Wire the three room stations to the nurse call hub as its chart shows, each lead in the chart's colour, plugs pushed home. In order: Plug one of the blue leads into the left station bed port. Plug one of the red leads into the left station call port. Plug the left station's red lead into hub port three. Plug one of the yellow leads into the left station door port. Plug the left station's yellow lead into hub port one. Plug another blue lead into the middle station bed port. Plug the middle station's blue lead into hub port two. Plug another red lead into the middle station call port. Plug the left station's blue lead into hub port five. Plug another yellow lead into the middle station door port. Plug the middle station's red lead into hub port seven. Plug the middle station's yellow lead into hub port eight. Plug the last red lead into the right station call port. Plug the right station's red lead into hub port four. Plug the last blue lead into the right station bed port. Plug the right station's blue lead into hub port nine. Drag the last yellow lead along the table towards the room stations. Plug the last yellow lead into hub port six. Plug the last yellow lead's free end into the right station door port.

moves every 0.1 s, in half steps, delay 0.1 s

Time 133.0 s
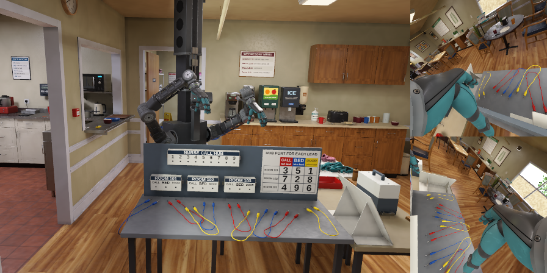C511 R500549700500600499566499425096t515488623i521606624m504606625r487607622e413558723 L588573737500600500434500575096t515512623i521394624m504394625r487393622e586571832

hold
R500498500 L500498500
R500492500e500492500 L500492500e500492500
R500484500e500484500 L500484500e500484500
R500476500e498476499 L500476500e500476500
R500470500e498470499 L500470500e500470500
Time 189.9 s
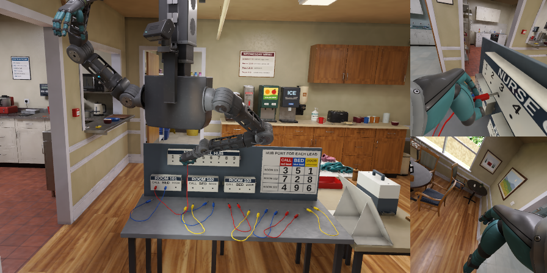C511 R378464552500600499475499403096t515488623i521606624m504606625r487607622e349473637 L480637713500580561600501499002t517465606i518440608m506455563r490457556e585574654

hold
hold
hold
hold
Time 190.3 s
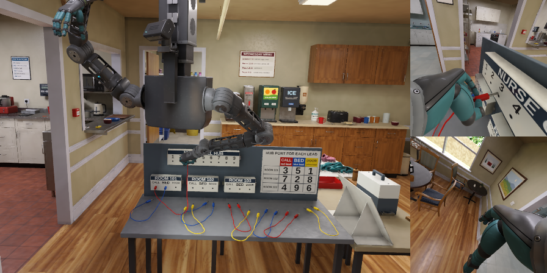C511 R378464552500600499475499403096t515488623i521606624m504606625r487607622e349473637 L480637713500580561600501499002t517465606i518440608m506455563r490457556e585574654

hold
L500502500
L498508499500508500500
L500514497500514500500
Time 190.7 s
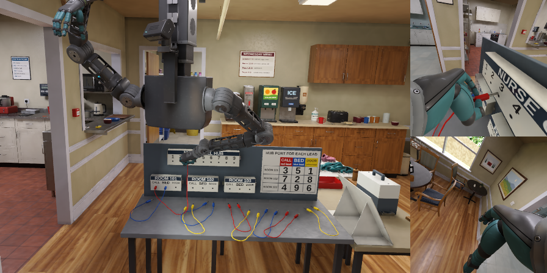C511 R378464552500600499475499403096t515488623i521606624m504606625r487607622e349473637 L480638713500580561600501499002t517465606i518440608m506455563r490457556e585574654

L500512500
L501506508500504500500
L501500511
L498500509
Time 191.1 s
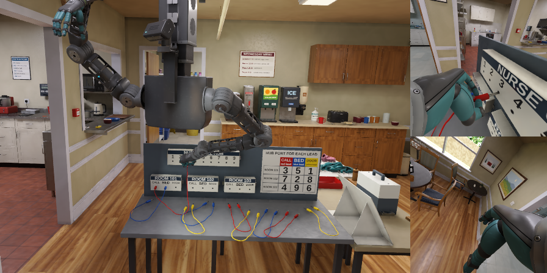C511 R378464552500600499475499403096t515488623i521606624m504606625r487607622e349473637 L480640714504580560600501493002t517465606i518440608m506455563r490457556e584578652

L501496506
L499494504
L500494503
hold
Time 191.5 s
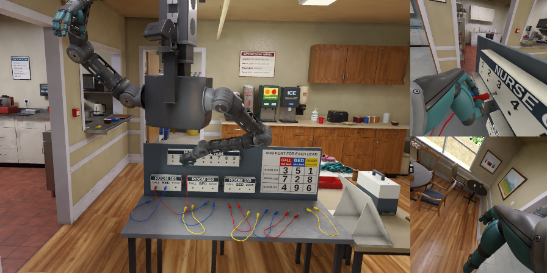C511 R378464552500600499475499403096t515488623i521606624m504606625r487607622e349473637 L480639715504580560600501493002t518465606i518440608m506455563r490457556e583577653

hold
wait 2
L500498503
L499498507
L500498510
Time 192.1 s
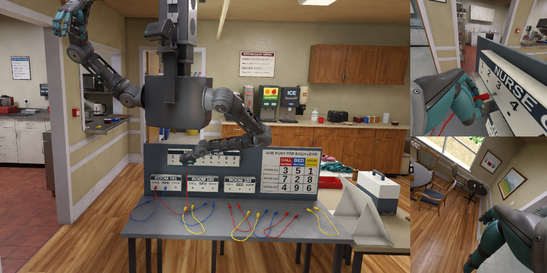C511 R378464552500600499475499403096t515488623i521606624m504606625r487607622e349473637 L480639715504580560600501493002t518465606i518440608m506455563r490457556e584577654

L498500512
L500498516t503478486i505521484
L502498520
L504498524
